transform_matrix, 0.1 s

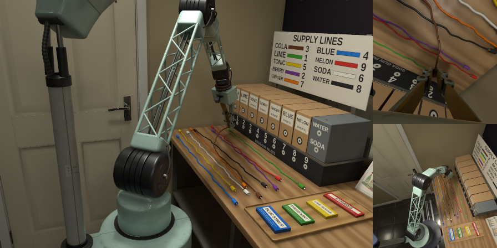R 679 -642 94, 14 -31 -94, 93 37 1, 15. Base. Camera -791 156 638, 89 -32 -32, -33 -94 2
matrix: -0.348 0.928 0.135 0.679 0.873 0.373 -0.314 -0.642 -0.342 0.009 -0.940 0.094; gripper: 0.015
base: 0.000 0.000 0.000

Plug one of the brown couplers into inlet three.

matrix: -0.214 0.974 0.078 0.664 0.915 0.228 -0.333 -0.646 -0.342 0.000 -0.940 0.098; gripper: 0.000
